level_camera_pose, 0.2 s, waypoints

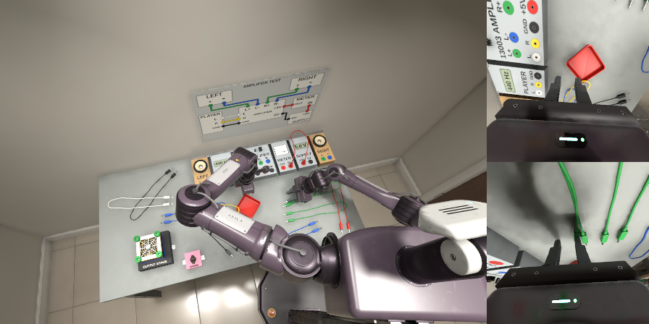R 226 1240 444, -49 87 -3, 7 0 -100, 27. L 11 1135 445, -2 100 4, 25 5 -97, 27. Base. Camera 2067, 0 89 45, 100 0 0
R556810361451587497507500400027 L503784361498600504525505403027 B500500500

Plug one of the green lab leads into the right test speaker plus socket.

R556811363452588497507501400027 L503784362498600504526505403027 B500501500
